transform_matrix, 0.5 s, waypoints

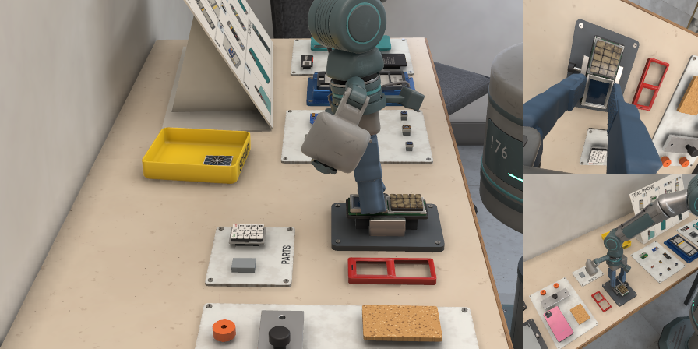R 556 195 53, -7 18 -98, 48 87 12, 39. Camera 1088 1061 652, -35 -81 -48, -91 41 -3
matrix: -0.873 0.482 -0.073 0.556 0.464 0.868 0.179 0.195 0.150 0.123 -0.981 0.053; gripper: 0.039

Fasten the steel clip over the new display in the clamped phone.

matrix: -0.873 0.483 -0.073 0.557 0.464 0.866 0.185 0.195 0.153 0.128 -0.980 0.059; gripper: 0.043
